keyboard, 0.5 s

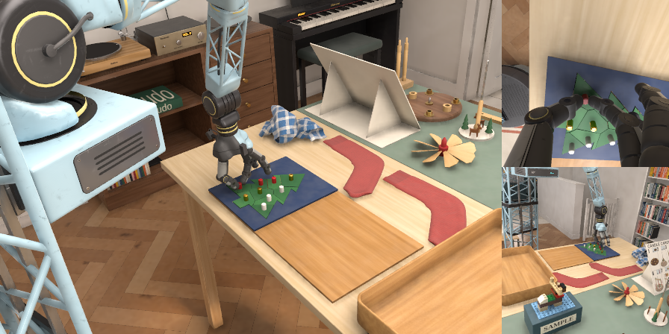R -115 818 1266, 6 100 5, 74 -8 67, 7, tips 0 -16 175, 30 95 176, 0 15 178, -30 94 176. Camera 861, -5 52 85, 100 9 0

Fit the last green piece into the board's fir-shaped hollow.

> z7 thumb 0 -12 2 middle 0 15 4
